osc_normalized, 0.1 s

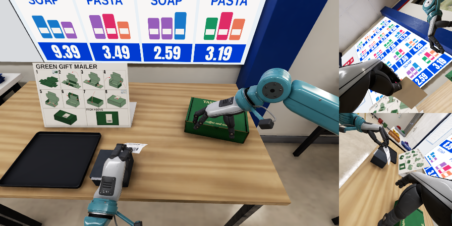R 458 -239 194, 0 0 -100, 57 82 0, 96, tips 15 -12 123, 21 104 125, 4 106 125. L 441 39 188, 86 -29 -42, -40 14 -91, 0, tips 15 -43 123, 21 -53 125, 4 -53 125. Base. Head -13 44. Camera 150 -19 611, 70 -17 -69, -23 -97 0

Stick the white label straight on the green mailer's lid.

[0.000, 0.000, 0.000, 0.000, 0.000, 0.000, -1.00, 0.000, 0.000, 0.000, 0.000, 0.000, 0.000, 0.000, 0.000, 0.000, 0.086, -0.118, 0.004, 0.000, -0.001, -0.017, 1.00, 0.000, 0.000, 0.000, 0.000, 0.000, 0.000, 0.000, 0.000, 0.000, 0.000, 0.000, 0.000, 0.000, 0.000]
